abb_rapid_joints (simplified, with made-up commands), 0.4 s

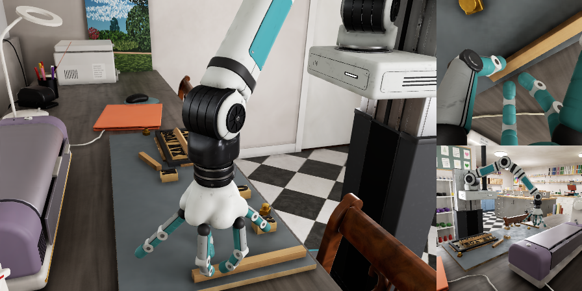R joints -40 60 78 0 41 -58, 536 403 48, 0 0 -100, -14 99 0, 25, tips 0 -21 146, 113 -36 129, 12 17 146, -12 17 147, -113 -37 129. Torso joints 762. Base. Camera 622 858 436, -18 -91 -37, -98 19 1
MoveAbsJ [-40.2,60.4,78.3,0.1,41.3,-57.9], v10, fine, tool0;
g_MoveTo 25.1;
Set_thumb [0.0,-20.5,146.3];
Set_index [112.5,-36.3,129.3];
Set_middle [11.9,16.7,146.5];
Set_ring [-12.1,16.7,146.7];
Set_little [-112.8,-36.9,129.2];
Set_torso [761.6];
Set_base [0.0,0.0,0.0];

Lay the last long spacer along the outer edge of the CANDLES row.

MoveAbsJ [-40.2,62.6,77.1,0.1,40.3,-57.9], v50, fine, tool0;
g_MoveTo 16.6;
Set_thumb [0.0,-16.4,146.3];
Set_index [112.0,-36.5,129.9];
Set_middle [8.9,12.7,146.5];
Set_ring [-9.1,12.7,146.7];
Set_little [-112.8,-37.0,129.3];
